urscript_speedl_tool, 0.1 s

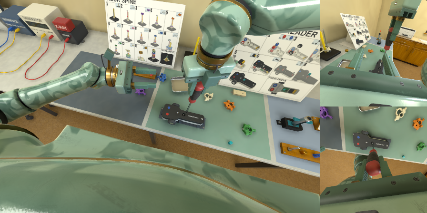R 115 324 218, 1 100 -3, 99 0 14, 28. L -26 348 287, 100 7 2, 1 2 -100, 50. Base. Camera 1362, 0 89 45, 100 0 0

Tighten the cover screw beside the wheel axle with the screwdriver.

speedl(in_tool([0.048, -0.074, -0.003, -0.01, 0.09, -1.25]), a=5) # right
rq_move(255) # right
speedl(in_tool([0.000, 0.000, 0.000, 0.00, 0.00, 0.00]), a=5) # left
rq_move(139) # left
set_base([0.000, 0.000, 0.00])
